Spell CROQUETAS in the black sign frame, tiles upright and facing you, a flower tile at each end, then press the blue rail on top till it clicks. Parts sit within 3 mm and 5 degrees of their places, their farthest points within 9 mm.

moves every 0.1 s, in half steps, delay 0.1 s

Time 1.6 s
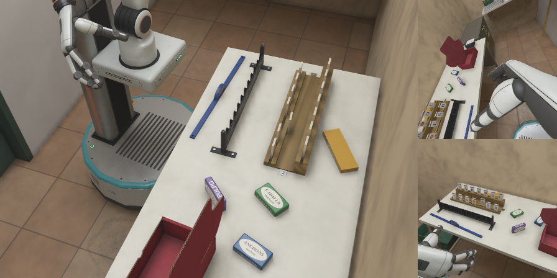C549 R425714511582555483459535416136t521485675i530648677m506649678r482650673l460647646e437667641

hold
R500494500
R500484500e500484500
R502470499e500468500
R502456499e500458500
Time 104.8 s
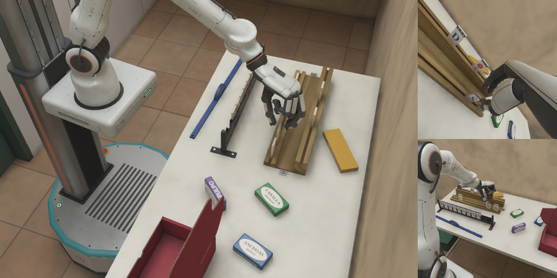C549 R553758486497594465595491470026t521543676i534590678m508590678r486557594l469555585e436641528

R496526501499500498500t500504500i500497500m500495500
R498530501t500504500i500496500m500495500
R498526501m500495500
R498516499t500503500i500496500m500495500
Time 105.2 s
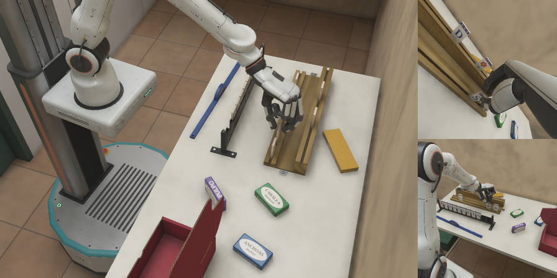C549 R552764486498593464595491470016t522548676i534586678m509584678r486557594l469555585e439643527

Rt500503500i500496500m500495500
Rt500504500i500496500m500495500
Ri500496500m500495500
Rt499504500i500496500m500495500
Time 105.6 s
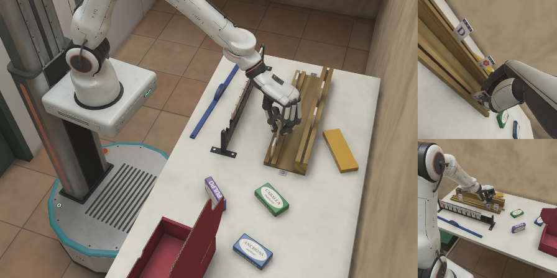C549 R552765486498593464595490470007t522551676i534581678m509578678r486557594l469555585e439643527

R498494501t499499500i500496500m500500499
R498488501i500496500
R498478501i500496500
R496472499t500504499i499500500m500498500
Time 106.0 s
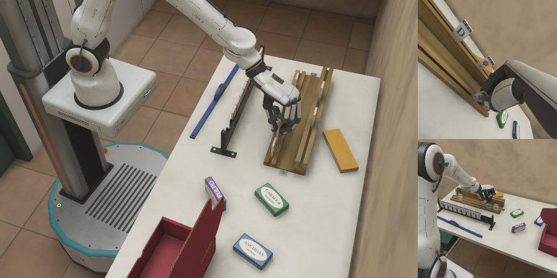C549 R552764486498593464595490470005t521550677i534577678m509577678r486557594l469555585e438642527

R489470499t501510498i499498499m499495499r500501497l501501498
R481470499t502515496i499496498m499493498r500500496l501501496
R461462501t502516495i499493497m499493496r500500496
R440450501t501515495i499492497m500492496r500500496l501501496
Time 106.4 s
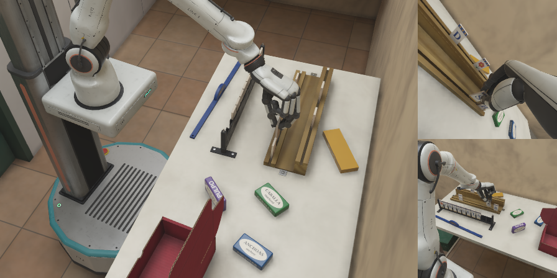C549 R550758486498593464595490470002t522553677i533577678m509576678r486557591l470556582e431639528

R421446502r500500496l501501497
R412454504502502501500r500500496l501501497
R405466510r500501496l500501497
R404476515
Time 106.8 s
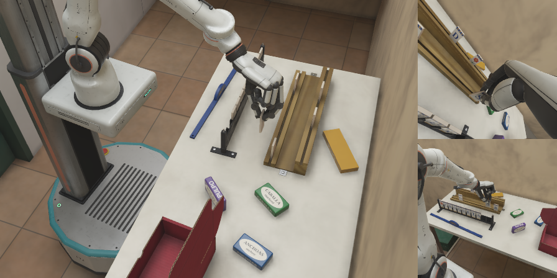C549 R536748487499594465595490470001t522553676i534576678m510576678r486557587l470557578e416635531

R411488517r499501496l500501497
R426496517
R448504513r499501496l500501497
R471506506
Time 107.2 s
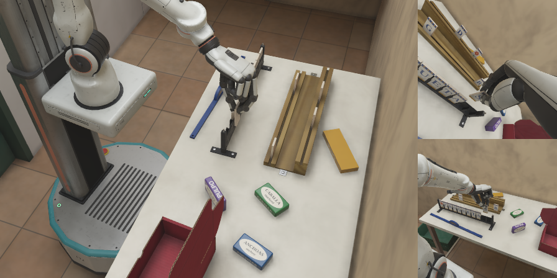C549 R517745491499594465595489469001t522553676i534576678m510576678r486558583l470558575e396634534

R488506501
R496504499r500502499l500500499
hold
hold
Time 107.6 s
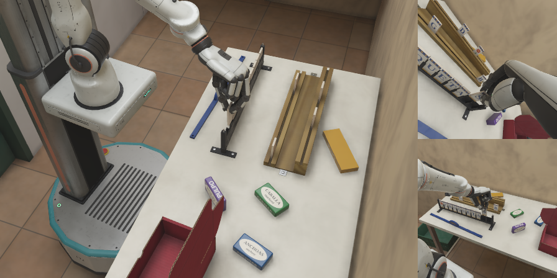C549 R513746492498594465595490469001t522553676i534576678m510576678r486559580l469559573e393635535

R500500500501500502500
hold
hold
hold
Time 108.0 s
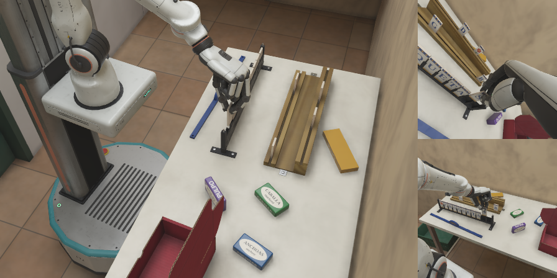C549 R513746492497594465595492469001t522553676i534576678m510576678r486560580l469559572e394634534

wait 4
R498502501500498500500
R499504502502498499500
R501506502502498499500
R501506502502498501500
R498508501
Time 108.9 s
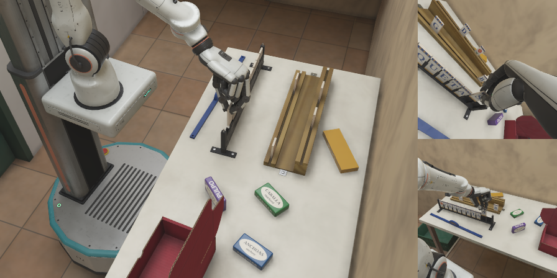C549 R514747492498594466595492470001t522553676i534576678m510576678r486560580l469559572e394634534

R500506500
R501508498
R501508498
R500510500
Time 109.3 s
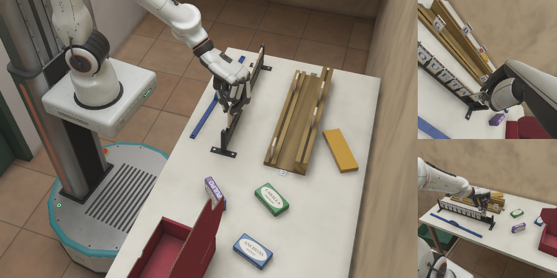C549 R514749492497594467595493470001t522553676i534576678m510576678r486560580l469559572e396634534

R498510501
R498510501
R498508499
R498508499i498494498m499491496r500501499
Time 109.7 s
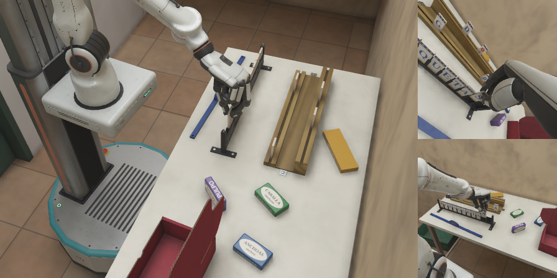C549 R514751492497594467595493470001t522553676i534576678m510576678r486560580l469559572e398634534

R498508499
R500510500
R500510500
R500510500
